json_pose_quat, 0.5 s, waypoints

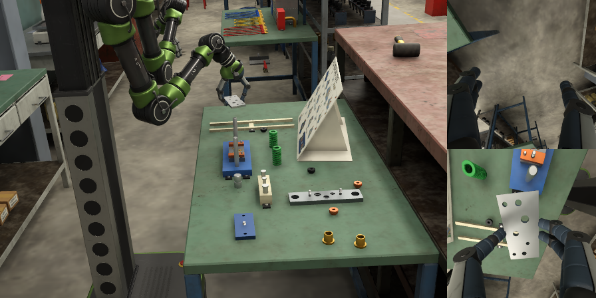R 418 123 171, 0 0 -100, -96 -29 0, 50, tips 0 -33 145, 12 34 146, -12 34 146. L 100 619 254, -6 15 -99, -91 39 12, 126, tips 0 75 145, 12 -74 147, -12 -74 147. Base. Camera 462 -1755 822, -5 91 -41, 100 2 -6
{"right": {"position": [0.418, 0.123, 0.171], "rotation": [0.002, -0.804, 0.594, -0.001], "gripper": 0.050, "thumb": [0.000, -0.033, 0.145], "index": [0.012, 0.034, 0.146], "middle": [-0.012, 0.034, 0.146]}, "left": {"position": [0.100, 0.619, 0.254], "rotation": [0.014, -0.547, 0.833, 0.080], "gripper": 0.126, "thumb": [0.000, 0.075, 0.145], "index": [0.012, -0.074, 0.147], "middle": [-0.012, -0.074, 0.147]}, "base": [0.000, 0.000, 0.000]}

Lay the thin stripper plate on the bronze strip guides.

{"right": {"position": [0.420, -0.016, 0.180], "rotation": [-0.002, -0.765, 0.644, 0.001], "gripper": 0.035, "thumb": [0.000, -0.012, 0.139], "index": [0.012, 0.016, 0.143], "middle": [-0.012, 0.016, 0.142]}}
